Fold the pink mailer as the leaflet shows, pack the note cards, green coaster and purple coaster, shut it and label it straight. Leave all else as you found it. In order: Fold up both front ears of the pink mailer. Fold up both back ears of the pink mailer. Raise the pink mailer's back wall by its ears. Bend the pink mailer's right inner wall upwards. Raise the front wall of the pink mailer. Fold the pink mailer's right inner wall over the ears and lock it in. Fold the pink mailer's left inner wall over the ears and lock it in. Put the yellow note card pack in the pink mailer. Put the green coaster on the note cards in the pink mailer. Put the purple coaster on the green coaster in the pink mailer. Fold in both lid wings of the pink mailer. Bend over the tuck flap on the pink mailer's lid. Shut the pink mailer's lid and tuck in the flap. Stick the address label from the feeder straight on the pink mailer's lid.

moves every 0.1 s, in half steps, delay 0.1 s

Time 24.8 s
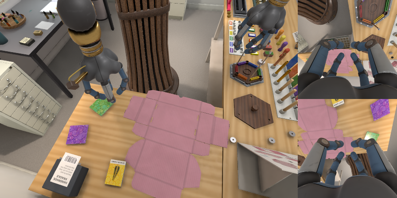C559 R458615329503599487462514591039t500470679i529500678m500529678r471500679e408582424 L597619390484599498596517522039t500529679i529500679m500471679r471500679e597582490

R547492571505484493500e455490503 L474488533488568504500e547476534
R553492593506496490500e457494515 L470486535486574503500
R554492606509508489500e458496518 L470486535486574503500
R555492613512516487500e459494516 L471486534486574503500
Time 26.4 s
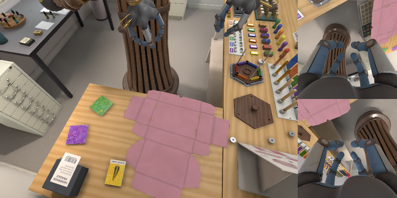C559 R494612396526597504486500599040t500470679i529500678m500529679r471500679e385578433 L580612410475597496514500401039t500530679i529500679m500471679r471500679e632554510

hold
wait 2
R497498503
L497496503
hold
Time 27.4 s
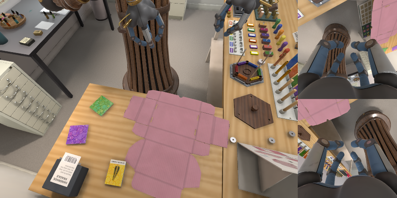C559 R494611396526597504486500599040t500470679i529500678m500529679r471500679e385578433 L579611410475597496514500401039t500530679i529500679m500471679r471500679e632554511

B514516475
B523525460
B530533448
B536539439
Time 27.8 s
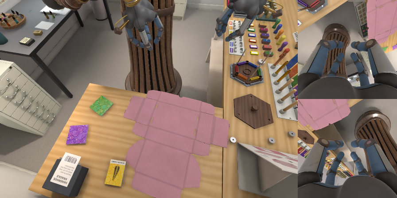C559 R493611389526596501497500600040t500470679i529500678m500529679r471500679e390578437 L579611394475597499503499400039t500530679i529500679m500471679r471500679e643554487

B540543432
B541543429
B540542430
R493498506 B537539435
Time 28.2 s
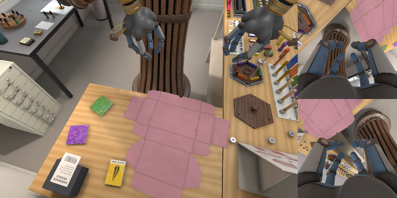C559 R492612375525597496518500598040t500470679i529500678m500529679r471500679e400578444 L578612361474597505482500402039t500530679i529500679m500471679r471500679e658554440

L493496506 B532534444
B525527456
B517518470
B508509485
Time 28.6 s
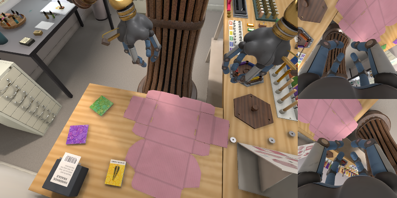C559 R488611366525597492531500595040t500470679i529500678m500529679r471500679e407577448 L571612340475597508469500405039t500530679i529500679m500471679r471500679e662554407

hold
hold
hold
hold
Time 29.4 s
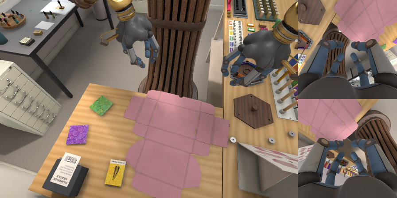C559 R488611366525597492532500595040t500470679i529500678m500529679r471500679e408578448 L571611340475597508468500405039t500530679i529500679m500471679r471500679e662554406

hold
hold
R499504502 L499502502
R499512502e502514496 L500512500e498514495
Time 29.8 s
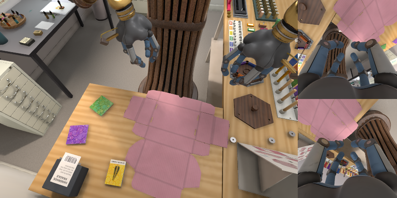C559 R488612366525597492532500595040t500470679i529500678m500529679r471500679e407578448 L571611340476597508468500405039t500530679i529500679m500471679r471500679e663554406

R499522502e502526496 L499522502e500526496
R499532502e503538499 L498532504e499536497
R499542502e500540500 L498540504e499540497
R498550504e497542501 L498550504e496546498
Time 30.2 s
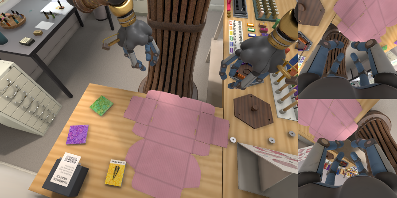C559 R488619366525597492532500595040t500470679i529500678m500529679r471500679e407585448 L571619340476597508468500405039t500530679i529500679m500471679r471500679e663561406

R498552504e497542501 L499550502e496546498
R498546504e500542500 L497544501e499544497
R498540504e501542498 L498540504e499542497
R499538502e501542498 L498540504e499542497
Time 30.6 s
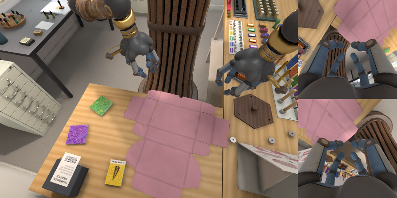C559 R488630366525597492532500595040t500470679i529500678m500529679r471500679e407594449 L571629340476597508468500405039t500530679i529500679m500471679r471500679e662571407

R499540502e501542498 L499540502e499542497
R498538504e503542499 L499538502e500542496
R498540504e501542498 L498538504e499542497
R499540502e501542498 L498538504e499542497
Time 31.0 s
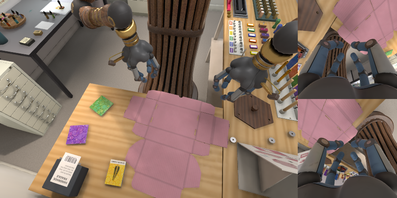C559 R488639366525597492532500595040t500470679i529500678m500529679r471500679e407603449 L571638340476597508468500405039t500530679i529500679m500471679r471500679e662580406

R499540502e501542498 L499540502e499542497
R499540502e501542498 L499540502e499542497
R498542504e501542498 L499540502e499542497
R498542504e501542498 L498540504e499542497
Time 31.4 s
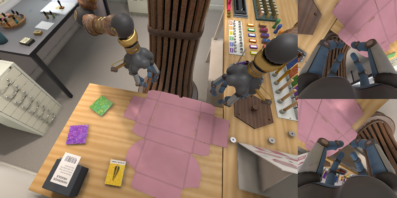C559 R488648366525597492532500595040t500470679i529500678m500529679r471500679e407612448 L571648340476597508468500405039t500530679i529500679m500471679r471500679e662589407

R497540501e501542498 L498540504e499542497
R499538502e503542499 L499538502e499542497
R499538502e503542499 L499538502e500540496
R499534502e502542496 L499532502e500540496
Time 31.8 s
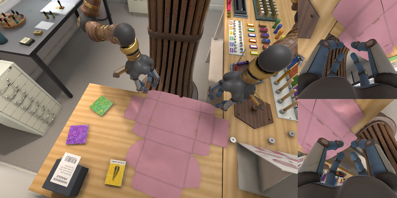C559 R488656366525597492532500595040t500470679i529500678m500529679r471500679e407619448 L571655340476597508468500405039t500530679i529500679m500471679r471500679e662596407

R498524504e504538495 L499522502e500536494
R498512504e503524497 L497512501e500522496
hold
hold
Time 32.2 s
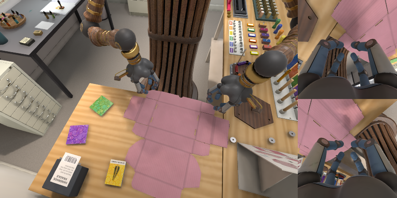C559 R488660366525597492532500595040t500470679i529500678m500529679r471500679e408627448 L571660340475597508468500405039t500530679i529500679m500471679r471500679e663603406

R499500502
Le512480486
Le527458472
L501498503e533448468
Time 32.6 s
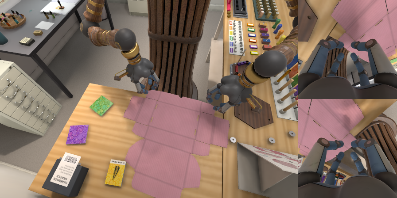C559 R488660366525597492532500595040t500470679i529500678m500529679r471500679e408626448 L570660340476597508468500405039t500530679i529500679m500471679r471500679e665599403

Le531448467
Le527446466
Le522446466
Le521446465
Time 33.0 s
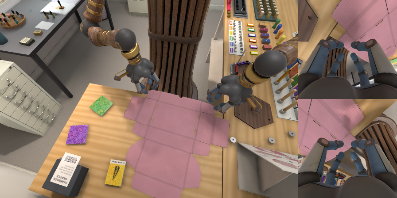C559 R488660366525597492532500595040t500470679i529500678m500529679r471500679e408626448 L571660340476597508468500405039t500530679i529500679m500471679r471500679e671587396

Le519446464
Le515444463
Le511450468
hold
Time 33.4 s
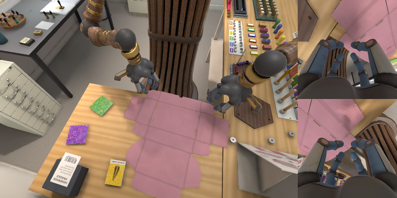C559 R488660366525597492532500595040t500470679i529500678m500529679r471500679e408626448 L571660340476597508468500405039t500530679i529500679m500471679r471500679e675575388

hold
hold
R499508502 L499508502499500502500
R497522501499500497500 L500520500501500503500
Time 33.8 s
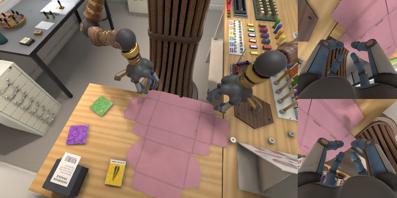C559 R488661366525597492532500595040t500470679i529500678m500529679r471500679e407626448 L571661340475597508468500405039t500530679i529500679m500471679r471500679e675575389

R497538503499500493500 L500538500502500505500
R497550503497500492500e488496534 L501550498503502510500
R495552502497500492500e491498533 L503552499503502510500
R497544501497500492500e491496527 L503544499501500507500
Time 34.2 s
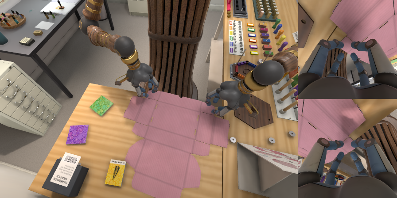C559 R488671366529595490532500595040t500470679i529500678m500529679r471500679e405625454 L571671339470595511467500405039t500530679i529500679m500471679r471500679e674579392

R499532502e495498517 L500532500
R499522502499500497500 L499522502499500502500
R497512501499500497500 L499512502
R497506503 L499506502
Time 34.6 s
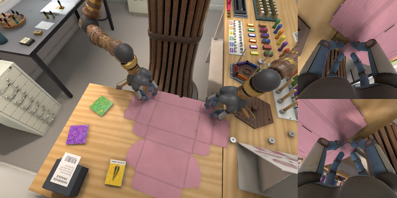C559 R488676366532594489532500595040t500470679i527500677m500529679r471500679e404625457 L571676339468594511467500405039t500530679i527500678m500471679r471500679e673582393

R499506502i503500501 Li503500501
Ri504500502 Li505500502
Ri505500503
Ri506500504 Li506500503
R501502503i507500504 L497502503501500503500i507500504
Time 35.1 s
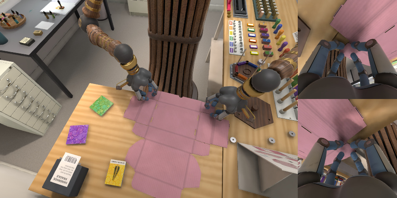C559 R487676366532594489532500595040t500470679i526500677m500529679r471500679e404625457 L571676339468594511468500405039t500530679i526500677m500471679r471500679e673582393

R503500503499500497500i508499504 L497498503i508500504
R505498504498500495500i509500504 L494496504502500505500
R509496506497500492500i509500504 L490494504503500508500i508501504
R512494507497500492500 L486494507503500508500i508501503
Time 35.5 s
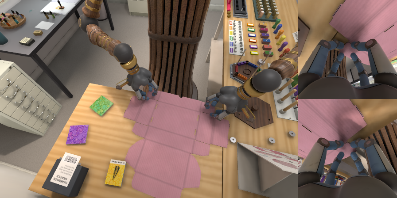C559 R488675366534593488532500595040t500470679i529499678m500529679r471500679e403624458 L571675339466593512468500405039t500530679i529500678m500471679r471500679e673582394

R514494503i507501503 L486492507
R513492501500500496500i506502503 L486492507500500504500i505500502
R511486500500500496500i504502502 L487486505
R509478499500502496500i501502501e511506500 L489476506501498503500i499500500
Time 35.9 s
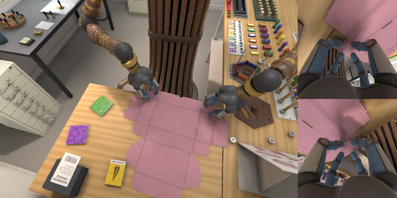C559 R491674366537592487532500595040t500470679i535499681m500529679r471500679e404625458 L568674340462592513468500405039t500530679i536500681m500471679r471500679e673583394

R509470499500506494500i498501499e516510502 L487468505505494504500i496500499
R510464497501510492500i494501498e517510500 L487464505507490505500i493500498
R512468498501510492500i490501496e515510500 L487470505507490505500i490500497
R510478497503508493500i487500495e514508502 L487480505507492505500i487499496
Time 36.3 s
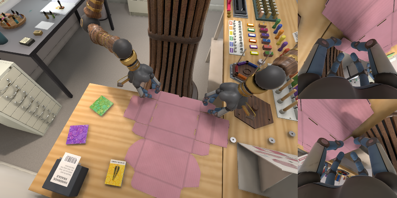C559 R492667366540591486537498593040t500470679i542500683m500529679r471500679e406627459 L566667340460591513473502404039t500530679i540501683m500471679r471500679e674582395

R507490499502506494500i484500494 L490490504i485499495
R506498500500502496500i483500494 L491496505503498503500i483498494
Ri482500494 L491500505i482498493
R508500501i481500493 Li482498493
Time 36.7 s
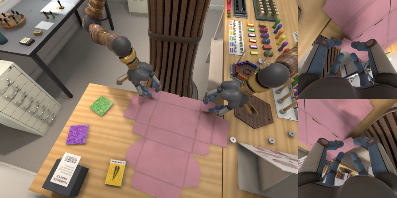C559 R493665365541590486540496592040t500470679i539501681m500529679r471500679e407627459 L566665340459590514476504403039t500530679i537501681m500471679r471500679e674581395

Ri480500493 Li483498493
R511498500498502495500i480500493 L486500507502498505500i484499494
R517492496499508491500i480500493 L481494510506494507500i486499495
R525486493502514486500 L474488511510488508500
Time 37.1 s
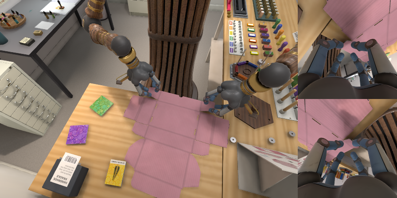C559 R492664366541590486541496591040t500470679i532501678m500529679r471500679e408627459 L566664340459590514477505403039t500530679i526500676m500471679r471500679e674581395

R535482488504520480500i485499495 L465484512514480512500i495499500
R536482485507526477500i497499501 L461480510520474515500i503500504
R537484483510528476500i504498504 L459482511523470514500i508501506
R539488484512530475500i508498505e523512507 L456490512523470512500i511501507
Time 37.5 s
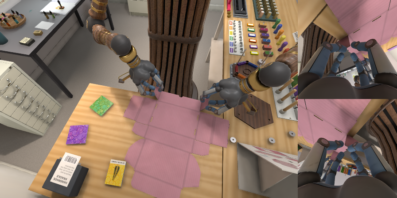C559 R499660363550585483554485583039t500470679i514501672m500529679r471500679e415631461 L559660342450585517491515402039t500530679i516499673m500471679r471500679e672586397

R540498486512530475500i511498506e514506503 L455500514526472511500i513501507
R538508485514528477500i513499506e516508504 L455508514525472508500i514501507
R538518485516526483500i515499507e515506495 L456516512522474505500i510501503
R536524486515524489500i517499507e510504487 L461522512520476499500
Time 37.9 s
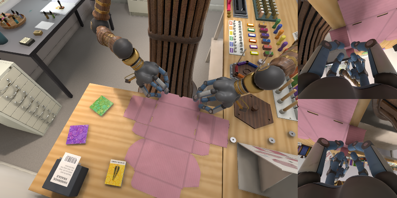C559 R508660359559578480566467568039t500470679i521499676m500529679r471500679e418633461 L549660345440578520511533406039t500530679i529500680m500471679r471500679e668594399

R530528491514520493500i511500503 L465526512516480498500
R525530493511516494500 L472528510512484496500
R521530496509512495500i504501501 L477530508508488497500i501499500
R517528496505510498500i502501500 L482528508505490498500i500499499
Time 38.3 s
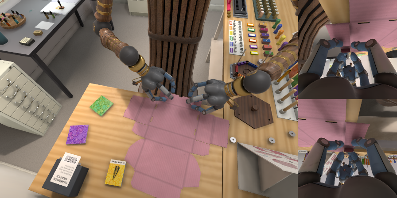C559 R515666356561577480572457554040t500470679i534499680m500529679r471500679e422634459 L543666346439576521524543413039t500530679i533501681m500471679r471500679e664599399

R510520497504506500500i500501500 L488520508505494498500
R499506502503504499500i499501499 L499506502503496499500i499499499
R484484507i498501499e496498509 L514484497
R469466513i498500499e487494512 L529466492499500497500i499500500
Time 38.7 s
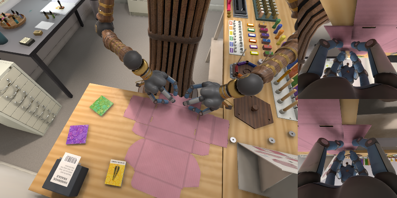C559 R516669355561577479574454549040t500470679i534500680m500529679r471500679e423634460 L541670347439576521528546416039t500530679i532499679m500471679r471500679e663600400

R454462518500500504500i498500500e477490510 L542462487498500495500
R445468519503500508500i498500500e471488508 L550468484499500493500
R442478522503500508500e469486507 L555476481497500492500i499501500
R444484520503500510500i498500499e471488508 L554484483497500490500
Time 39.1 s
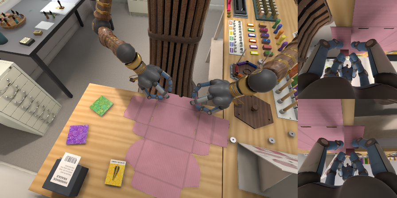C559 R506662359558579480576457549040t500470679i531500679m500529679r471500679e416631463 L551662343442579519530543415039t500530679i531500679m500471679r471500679e669593400

R456484517503498510500e482492501 L541484489497500490500
R474484511503498508500 L525484493497500492500
R487492505 L509490499
hold
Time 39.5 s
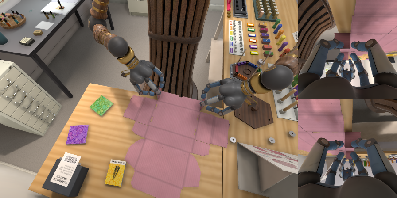C559 R498659362553583482578461548040t500470679i530500679m500529679r471500679e413630463 L559660341447583518533539414039t500530679i530500679m500471679r471500679e672588400

hold
hold
R484498507 L514498497
R468496511500502500500 L531496489
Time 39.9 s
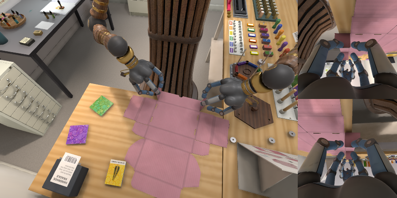C559 R498659362553583482578461548040t500470679i530500679m500529679r471500679e412630463 L560659341447583518533540414039t500530679i530500679m500471679r471500679e672588400

R448496505504506502500e483490515 L541494474502494496500
R437496490510512502500e497498501 L540496456506488491500
R443500460517522505500e522512466 L516500435510478485500
R458504433522530509500e549526432 L489504420513470479500
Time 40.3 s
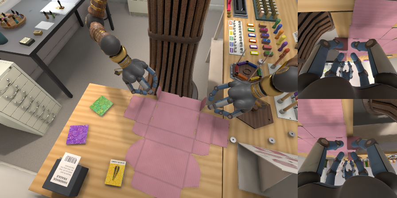C559 R486659361550585483582460541040t500470679i530500679m500529679r471500679e411629463 L568659333449584517540541418039t500530679i530500679m500471679r471500679e672585395

R473508429522532509500e559528425 L476506426511470479500
R482506439518528509500e563524435 L477504441508472481500
R486504449513524510500e552516441 L478502452506476485500
R487504453511524509500e510496439 L478502454505476487500
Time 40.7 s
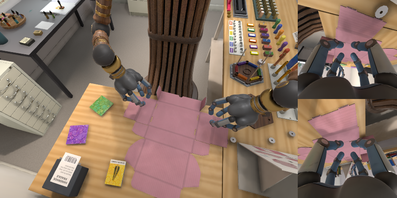C559 R480660346542590487590460516040t500470679i530500679m500529679r471500679e424634448 L564661317458590515562540433039t500530679i530500679m500471679r471500679e666583379

R484506448513528510500e465474427 L475504449506474485500
R480506438513530510500e443458416 L471504443505472483500
R480506433514530508500e440450413 L471504439505470483500
R481510430512532507500e462456418 L471510434504468484500
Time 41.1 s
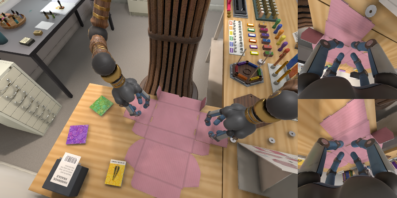C559 R476662334533594490594466493040t500470679i530500679m500529679r471500679e414626431 L559662305467593512578535449039t500530679i530500679m500471679r471500679e657582366

R481518430510534506500e490468429 L473520433506468485500
R485524446507526503500e504484454 L479524450504474491500
R490524472503516499500 L487522473501486498500
R495516491 L495514491499494502500
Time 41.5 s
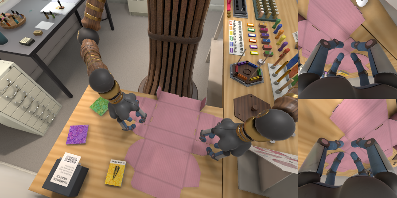C559 R472667320528596492591471471040t500470679i530500679m500529679r471500679e413622420 L555667292473596510590529468039t500530679i530500679m500471679r471500679e648583357

hold
hold
hold
hold
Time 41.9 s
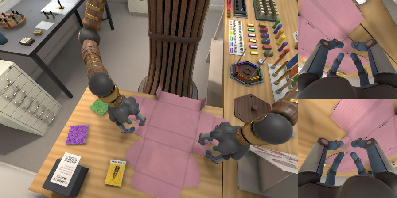C559 R472668320528595491590470469040t500470679i530500679m500529679r471500679e413622421 L554668291472595509590530469039t500530679i530500679m500471679r471500679e648584357

hold
R498506504 L498506504
R498514506499502497500 L500514504501500503500
R500522504497502492500 L498522504503500508500
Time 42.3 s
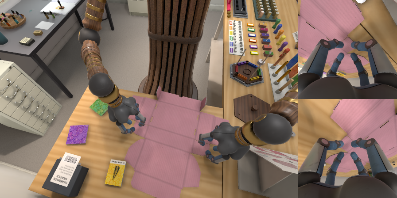C559 R472669320528595490590470469040t500470679i530500679m500529679r471500679e414623422 L554669291471595510590530469039t500530679i530500679m500471679r471500679e648585358

R502528505496500490500 L496526505504500510500
R505524504496500490500 L491522505503500510500
R507514499496500490500 L489512506503500508500
R509502499 L487502505502500505500
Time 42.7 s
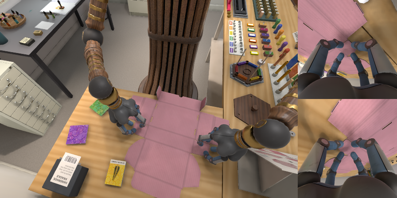C559 R473674320535593488588463470040t500470679i530500679m500529679r471500679e417626427 L553674292465593512588537470039t500530679i530500679m500471679r471500679e646590360

R509492499499500497500 L490492504
R509484499499500497500 L490482504499500502500
R509476499497498497500 L489476506498502504500t500499499
R511468500495494496500t500504499 L488468508500506506500t500497498
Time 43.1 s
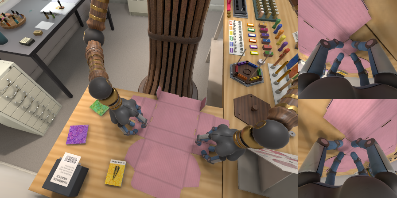C559 R475672319538592487587460470043t500466680i530500679m500529679r471500679e417626426 L551672292463592513587539470043t500533680i530500679m500471679r471500679e646589360

R513466501493490495500t500506498 L487466510499510508500t500495498
R511472500493490495500t500508497 L485472509497512507500t500492497
R511482500493492495500t500509496 L486480507497510507500t500491497e500494494
R508492501t500510496 Lt500490497
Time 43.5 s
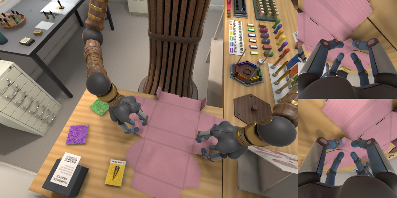C559 R476666319540591485588458477044t500466680i530500679m500529679r471500679e415625426 L550666293460591514583542464045t500535680i530500679m500471679r471500679e648588360

Lt500490497
R506502500500498496500t500509497 Lt500491497
Lt500491497
Rt500509497 L489502506t500492497
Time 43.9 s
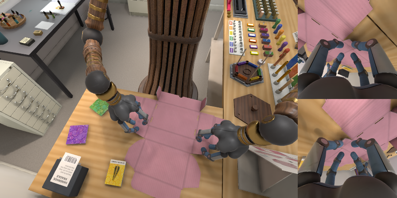C559 R476665319540590485588457478041t500469679i530500679m500529679r471500679e415625425 L550665293460591513583542463041t500531679i530500679m500471679r471500679e648587360

R508504501499498497500 Lt500492497
R511502500497496497500 L488502508502504505500t500492497
R515496500494492493500 L483496510501508509500
R522488498490486492500t500506498 L475488514497514514500
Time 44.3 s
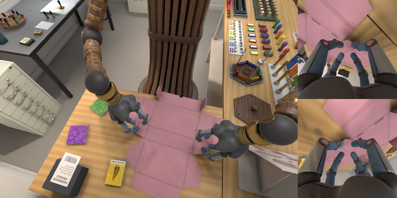C559 R476664319541590485588457480039t500471678i530500679m500529679r471500679e415625425 L550664293459590514582543462039t500530679i530500679m500471679r471500679e648587360

R532482496486478488500 L465482518494522519500t500493497
R542482491480472485500 L457482521493528523500
R547490491478470485500t500498502 L454488522492530525500t500502502
R547496491476470486500t500493504 L455494521489530526500t500507504
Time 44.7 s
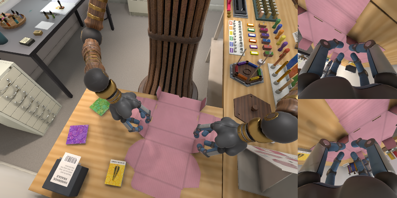C559 R483659317549585482587450500028t500482673i530500679m500529679r471500679e415625425 L543659296451586516569549447028t500518673i530500679m500471679r471500679e648590362

R546504493475470488500t500489506e509504506 L457504521488530525500t500511506
R544512492474472489500t500487507e507504503 L459514522486528523500t500513507
R541516491476474495500t500492503 L459522520486526518500t500516508
R536522491480478501500t500495502 L462530519484524513500t500519509
